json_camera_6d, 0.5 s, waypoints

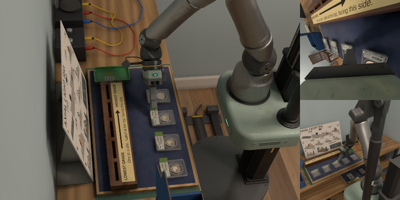R 12 16 1515, 5 99 14, -16 -13 98, 0. Camera 2043, 7 -64 -76
{"arm": {"position": [0.012, 0.016, 1.515], "rotation": [-0.986, 0.074, -0.152, -0.161, -0.135, 0.978], "gripper": 0.000}}

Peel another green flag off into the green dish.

{"arm": {"position": [-0.007, -0.004, 1.502], "rotation": [-0.986, 0.074, -0.152, -0.162, -0.140, 0.977], "gripper": 0.000}}
